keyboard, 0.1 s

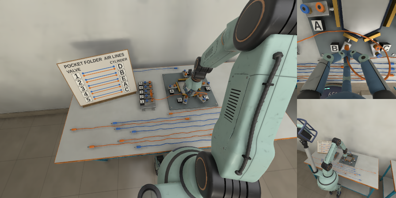R 270 652 427, 0 100 1, 91 0 -42, 0, tips 0 -6 147, 3 3 147, -8 6 148. Base. Head -5 60. Camera 1551, 0 86 50, 100 0 0

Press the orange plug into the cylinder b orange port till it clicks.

> r3 z40 thumb 0 -2 2 index 2 1 3 middle -2 1 3
